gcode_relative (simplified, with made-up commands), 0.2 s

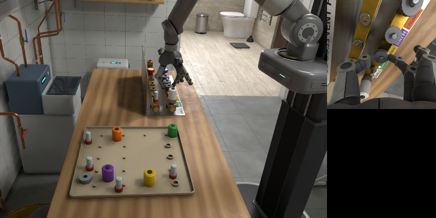R 442 -354 83, -2 0 -100, -97 -23 2, 33, tips 0 -30 175, 30 95 176, 0 26 177, -30 108 170. Base. Camera 891 944 677, -28 -84 -47, -96 28 6

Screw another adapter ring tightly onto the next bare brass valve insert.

G91 G1 X-0.6 Y0.8 Z-0.1 A0.1 B0.1 C-8.4 S18.7
